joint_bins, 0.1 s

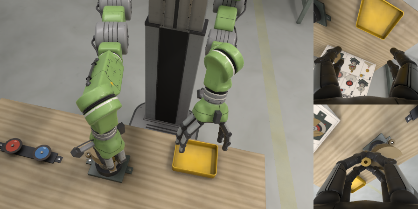R joints -16 33 44 32 127 138 -89, 626 -43 162, 0 -1 -100, -62 -79 0, 0, tips 19 -5 146, 18 8 147, -18 7 146, -18 -7 147. L joints 0 -27 76 77 132 131 67, 520 201 187, 37 0 -93, -39 91 -16, 116, tips 18 66 147, 18 -66 147, -18 -66 147, -18 66 147. Torso joints 776. Base. Camera 941 148 859, -61 -13 -78, -25 97 3

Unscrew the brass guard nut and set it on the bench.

128 127 134 120 132 123 87 0 128 128 128 128 128 128 128 128 128 128 128 128 128 128 128 128 128 128 128 235 128 128 128 128 128 128 128 128 128 128 128 128 128 128 128 128
